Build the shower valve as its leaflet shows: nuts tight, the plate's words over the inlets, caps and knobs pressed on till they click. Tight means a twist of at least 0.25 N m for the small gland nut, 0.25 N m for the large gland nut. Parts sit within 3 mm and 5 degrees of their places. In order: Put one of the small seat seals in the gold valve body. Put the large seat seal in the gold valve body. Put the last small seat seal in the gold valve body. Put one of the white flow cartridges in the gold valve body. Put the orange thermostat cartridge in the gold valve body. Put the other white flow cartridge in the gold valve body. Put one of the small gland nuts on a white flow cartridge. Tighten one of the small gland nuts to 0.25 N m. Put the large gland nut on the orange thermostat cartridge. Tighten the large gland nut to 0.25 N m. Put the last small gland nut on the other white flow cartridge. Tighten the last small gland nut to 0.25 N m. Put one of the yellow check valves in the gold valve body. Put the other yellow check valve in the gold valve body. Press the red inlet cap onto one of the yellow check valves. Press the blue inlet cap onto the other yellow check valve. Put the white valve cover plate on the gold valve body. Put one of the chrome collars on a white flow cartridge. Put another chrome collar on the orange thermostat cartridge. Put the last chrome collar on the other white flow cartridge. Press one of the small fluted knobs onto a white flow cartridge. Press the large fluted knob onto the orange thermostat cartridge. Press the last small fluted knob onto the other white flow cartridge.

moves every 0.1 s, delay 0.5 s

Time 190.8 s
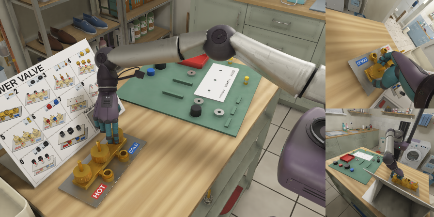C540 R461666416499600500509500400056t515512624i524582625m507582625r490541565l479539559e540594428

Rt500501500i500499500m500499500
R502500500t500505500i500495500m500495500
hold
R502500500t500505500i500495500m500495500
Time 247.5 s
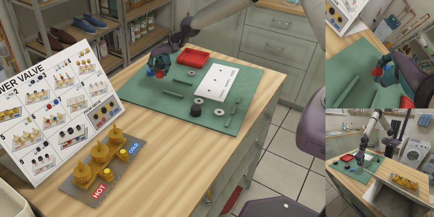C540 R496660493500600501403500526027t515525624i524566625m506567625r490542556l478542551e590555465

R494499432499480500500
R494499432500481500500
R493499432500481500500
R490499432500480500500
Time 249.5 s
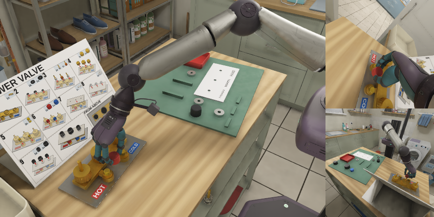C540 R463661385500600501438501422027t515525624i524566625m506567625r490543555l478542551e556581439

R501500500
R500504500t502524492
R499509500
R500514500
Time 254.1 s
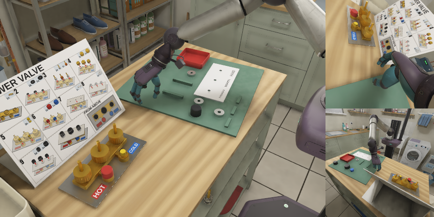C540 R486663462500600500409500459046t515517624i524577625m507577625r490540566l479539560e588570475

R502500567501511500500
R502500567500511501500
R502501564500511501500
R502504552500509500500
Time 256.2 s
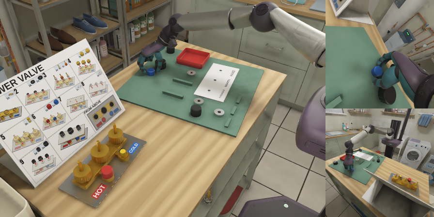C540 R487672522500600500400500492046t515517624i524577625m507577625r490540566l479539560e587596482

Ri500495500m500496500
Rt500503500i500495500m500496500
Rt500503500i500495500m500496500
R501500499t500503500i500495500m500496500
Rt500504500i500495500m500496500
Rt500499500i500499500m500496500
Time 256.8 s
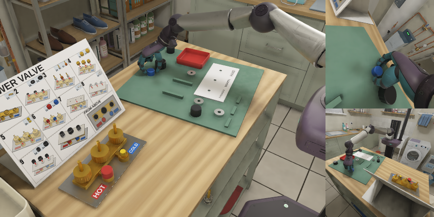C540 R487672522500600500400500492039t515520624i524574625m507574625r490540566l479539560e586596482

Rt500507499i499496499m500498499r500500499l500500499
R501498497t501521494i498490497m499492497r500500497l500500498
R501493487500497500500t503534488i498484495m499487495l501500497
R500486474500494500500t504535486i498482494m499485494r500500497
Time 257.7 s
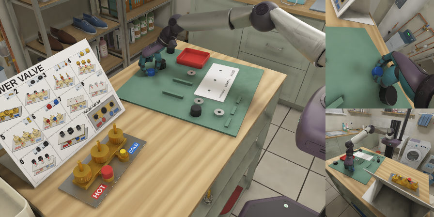C540 R487672519500600500400500490027t515526624i524567625m506568625r490540564l479539557e587595482

R498494434499485500500r499501497l500501498
R498494434500485500500
R499495434500485500500
R499494434500486500500t505535486r500501499l500501499
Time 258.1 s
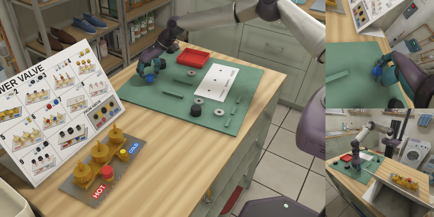C540 R486668501500600501403500476026t515526624i525566625m507568625r491540561l479539555e590586482

R498494434500486500500
R498494434500486500500
R498495434499485500500r500501499l500501499
R497494435499485500500
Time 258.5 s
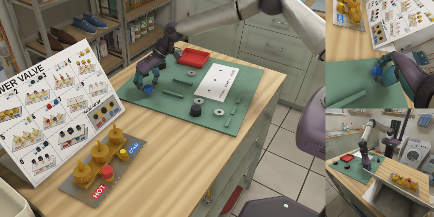C540 R485666478500600500408500460026t515526624i525566625m507568625r490541558l479540552e590580480

R496494435499485500500
R492494435500486500500
R488495436500486500500e474506479
R483494437500486500500e470511476
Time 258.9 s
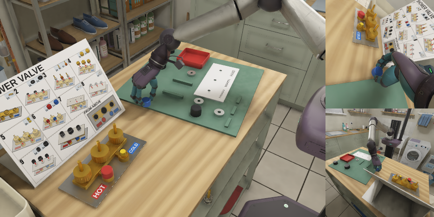C540 R484664452500600500418500443026t515526624i525566625m507568625r490542557l478541551e585575475

R479494439499485500500
R476494441500485500500
R475495444500486501500t506535486r500501499
R479498454500489501500
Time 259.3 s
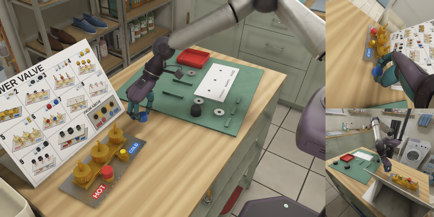C540 R481663429500600500429500429026t515526624i525566625m507568625r490542556l478542551e577574468

R485502467500492501500
R493503483
R498501493
hold
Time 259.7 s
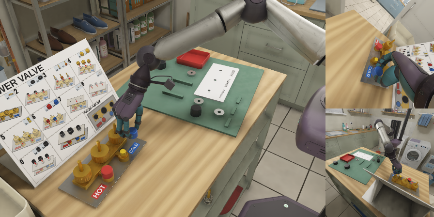C540 R474661411501600500441500419026t515526624i525566625m507568625r490542556l478542551e569578461

hold
hold
hold
hold
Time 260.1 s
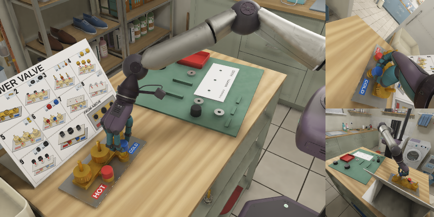C540 R469662400500600500449500414026t516526624i525566625m507567625r490543556l478542551e561583452

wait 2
R501504501
R501509500
R501514500
R501515500
R501515500
R501513500
R501510500
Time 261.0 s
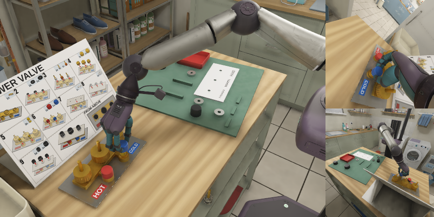C540 R469662400500600500449500414026t516526624i525566625m507567625r490543555l478542551e561584451

R502509500500500500500
R502508500
hold
hold
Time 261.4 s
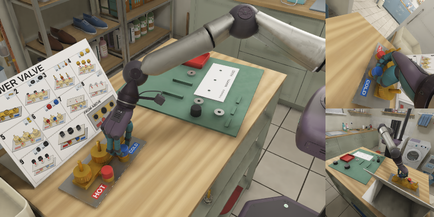C540 R469668400500600500449500414026t516526624i525566625m507567625r490543555l478542551e560587451

R502501501
R502496501
R502495501
hold
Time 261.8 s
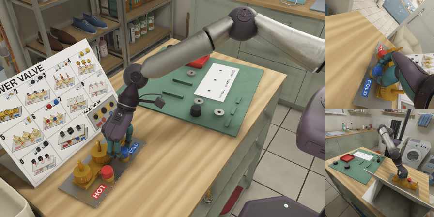C540 R469670400499600500449500414026t516525624i525566625m507567624r490543555l478542551e559588451

hold
R502497500t503527491i497486496m499488496
R501498500t501509498i499495499m500496499
Rt500499500i500501500m500501500
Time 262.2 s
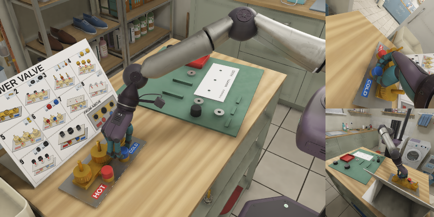C540 R469669400500600500449500414026t516525624i525566625m507567624r490543555l478542551e559588451

R501497500t500497500i500503500m500503500
R502486500t500495500i500505500m500505500
R502476500t500491500i499509500m500509500r500498504l500498504
R502477500t499493500m500506500r500499503l500499503
Rt499497500i499504500r500498507l501498506
Rt499501500r500499504l500500503
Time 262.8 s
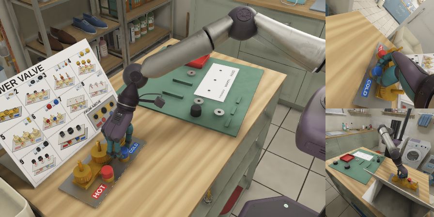C540 R469669400500600500449500414029t516524624i525567625m507568625r490543555l478542551e559588451

Rl500500503
Rr500500502l500500502
Rr500499503
Rt500494501i500509500m500503500
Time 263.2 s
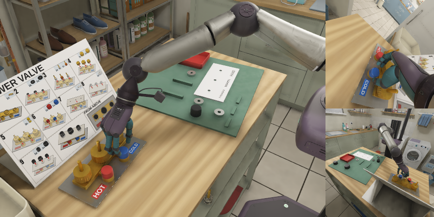C540 R469663400500600500449500414046t516516624i524576625m507577625r490542559l478541554e560584451

Rt498477499i500525496m499517499r499498513l501498505
Rt499461493i498543488m498536494r497522541l500505530
Rt500458486i497541484m498544487r496566547l495538546
Rt499469484m498537484r497584528l491580525
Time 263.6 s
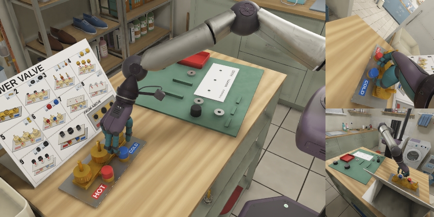C540 R469663400500600500449500414045t515517624i524576625m507577625r490541563l478540558e560584451

Rt500483487i499513491r500566502l492577499
Rt501494494l495546482
Rt501497497r501514492
R502497501t501503503i500496504m500495505r500500502l501501499
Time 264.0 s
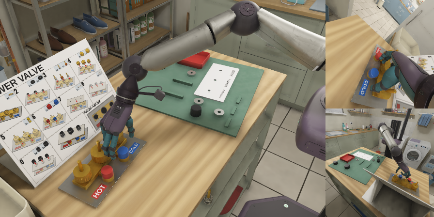C540 R469663400500600500449500414096t514488622i523609619m506602623r489546594l478538577e560584451

R507487507500503500500m500495504
R514479515500506500500t500504504i500495504m500494504r500496504
R526482530499512500500t500503502i500499500m500499500r500498501l500499501
R537493541499516499500t500505503i500497501m500498501
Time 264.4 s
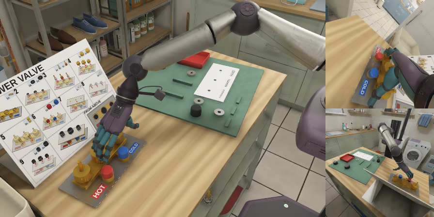C540 R469663400500600500449500414096t515464607i521629607m504630608r488626608l471621588e560584451

R544502549499519499500t500501501i500498502m500498502e544471536
R546505551499520499500t500502501i500499501m500499501
R546505551499520500500t500510505i500495502m500497501
R546505551499521500500t500501500i500499500m500499500
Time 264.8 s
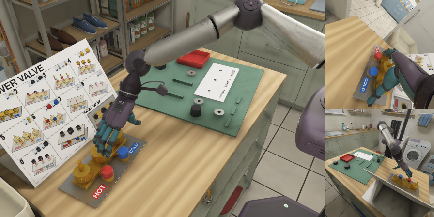C540 R471658403500600500445500416096t515468611i521624612m504625613r487624611l471620590e563580453

R546506551500521499500t500505503i500497502m500498501
R546506551500521499500t500509505i500496503m500497502
R546506551500520499500t500511505i500494503
R546505551499520499500t500493496i500503499m500502500
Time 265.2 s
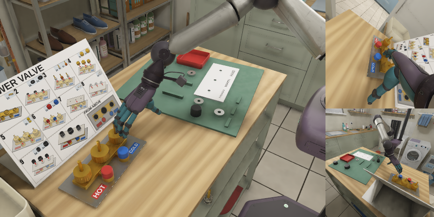C540 R485659419500600499428499431096t515471613i521623613m504623614r487623611l471619590e577569464

R546505552499520499500
R545505551499520500500
R546506551500520500500i500502499
R546506551500521500500
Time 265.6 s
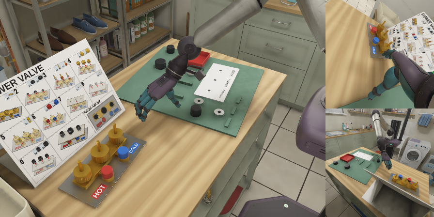C540 R501661437500600498413499451096t515480618i521618615m504620615r487623611l471619590e592560471

R546506551499521500500
R545506551499521500500
R545506551499520500500
R545505550500520499500
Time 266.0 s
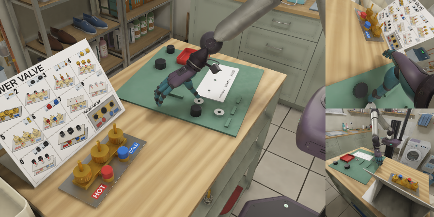C540 R516663455500600497404499474096t515472613i521622614m504623615r487623611l471619590e606554474

R545505551500520499500
R545505550500521500500
R545506550499521500500
R544506548499520500500
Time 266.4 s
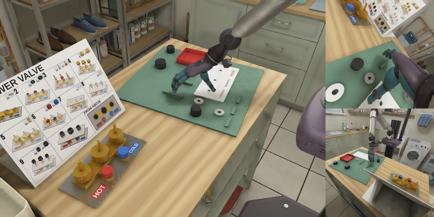C540 R532665473499600496400499499096t515471613i521622614m504623615r487623611l471619590e620551476

R536507540500516500500
R526508528500511500500
R514506515500506500500
R506503506
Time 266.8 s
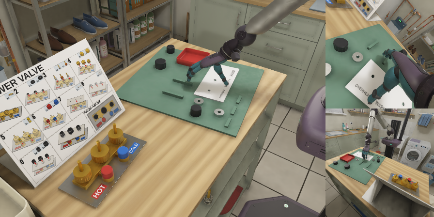C540 R547667491498600496403499524096t515471613i521622614m504623615r487623611l471619590e631550476

hold
hold
hold
hold
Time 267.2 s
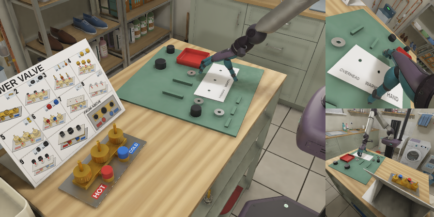C540 R559670505497600495409499541096t515471613i521622614m504623615r487623611l471619590e639551477

hold
R500500498
R499500498
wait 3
R501506499
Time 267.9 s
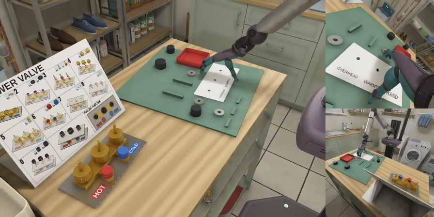C540 R559670506497600495409499542096t515471613i521622614m504623615r487623611l471619590e640551478

R501512498501501500500
R501516498
R501514498
R501510499
hold
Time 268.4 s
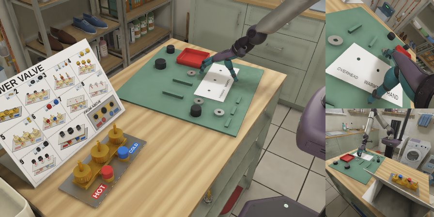C540 R559671505497600495409499542096t515471613i521622614m504623615r487623611l471619590e639551478

hold
hold
Rt500504503i500495504m500495504r500496503l501496504
Rt500509506
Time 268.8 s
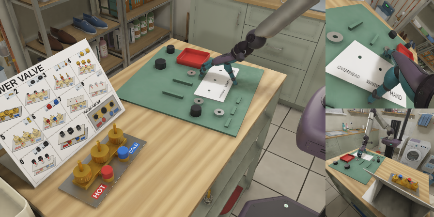C540 R559675505497600496410499543096t515471613i521622614m504623615r487623611l471619590e637554480

Rt500507505i500494504m500494504r500496503l501496504
Rt500502501i500495504m500493504r500496503l500495504
Ri500496502r500496503
Rr500496503
Rt500503502
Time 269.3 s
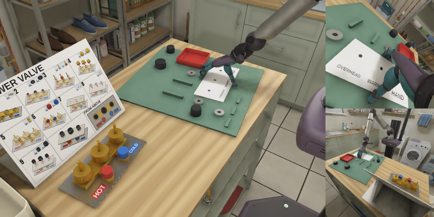C540 R559677505497600496410499543096t515473614i521620615m504621617r488621612l472618592e637555480

Rt500506503i500496502m500496501r500494504l500495503
R504501499t500505502i500495502m500495501r500494504l500495504
R512501503499505499500t500506502i500495503m500494502r500496502l500495504
R522501508499510499500r500497501
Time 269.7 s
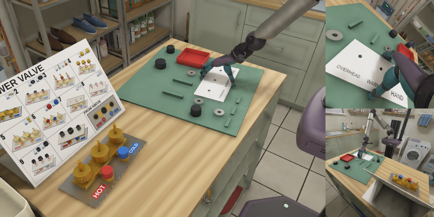C540 R559676505497600497410498543096t515477617i521615619m504619619r488617615l472612597e637555480

R530501512499514499500i500495502r500497501
R533502514499516499500t499506502i500494502l500498501
R534502514499517499500r500497501
R535502515499517499500m499496502
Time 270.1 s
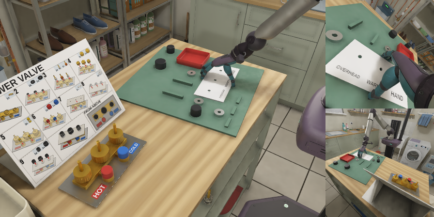C540 R559676505496600497410498543096t515478618i521613620m504616620r488613619l472608600e638555480

R536502515499517499500
R535502515499517499500t499503501r500497501
R536502515499517499500t499502500i500495502m499496501
R535502514499517499500t499501500i500496502m499497501
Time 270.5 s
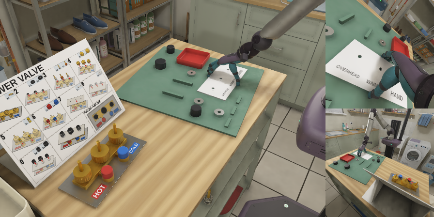C540 R567676509496600497416498554096t516479618i521613620m505615620r488614619l472605602e640552478

R535502514499517499500t499500500r500498501
R535502514499517499500m499498501
R535502515499517499500
R535502515499517499500i499497501
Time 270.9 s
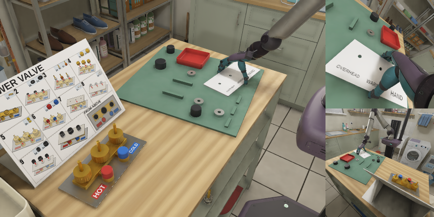C540 R578676514495600498428498570096t516480618i521613620m505616621r488614618l472604602e642550476

R535502514499517499500r500498501
R534502514499516499500
R529503511499514499500
R522505508499511499500t500501500r500497501
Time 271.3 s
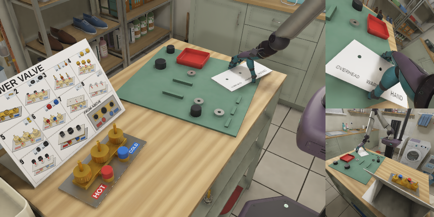C540 R589676520495600499443498582096t515478618i522613621m505615621r488613619l472604602e643547474

R513508504
R507510502i500497501
R503509500499501500500
hold
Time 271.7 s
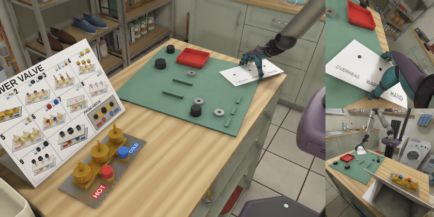C540 R602676526495600500462498592096t515478618i521613620m504615621r488613619l472604602e644546472

Rt496503501
Ri500494503
Rt496504502
Rt495506502i499492503
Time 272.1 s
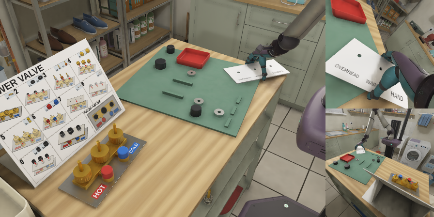C540 R606677528495600500468498595096t517477617i521614620m504614621r488613619l472604602e643547473

Rt495511504i499490504m501499500
R501503499t495516505i499488504m501498500
R501495499m501497500
R501485499
R501476499t497515504r500495501
R500472499
R500479499t500514504
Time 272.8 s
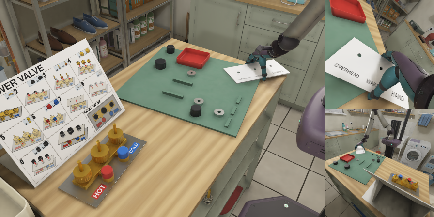C540 R606678528495600500469498595096t516477618i521614620m504614621r488614619l472604602e643547473

R501489499m500496501r500496501
hold
R501498499
hold
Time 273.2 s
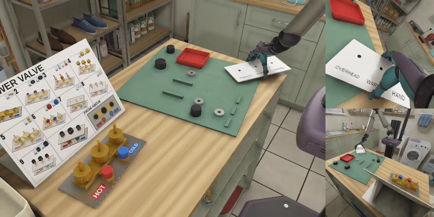C540 R606673528495600500469499595096t513479618i521614620m505615621r488614618l472604602e643544471

R498498497
R489493489500498500500
R477489480500497500500
R463487468500495500500
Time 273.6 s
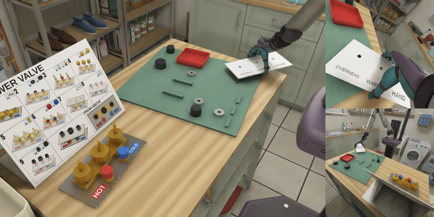C540 R606669528495600500469499595096t514479618i521614620m504615621r488615617l472604602e642541467

R454489460500493500500
R449490456499492500500t500513504i499487505
R448491455499492501500
R447491455499493501500
R448492454500493501500e465491478
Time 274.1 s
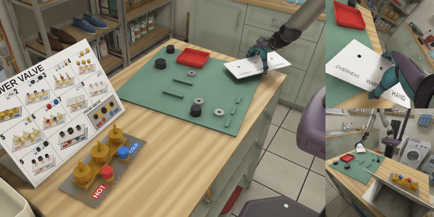C540 R601667524495600499467499594096t514479618i521614620m504615621r488615617l472604602e637537464

R448491454500492500500e465492475
R448491454500492500500
R448491455499492501500
R448491455499492501500
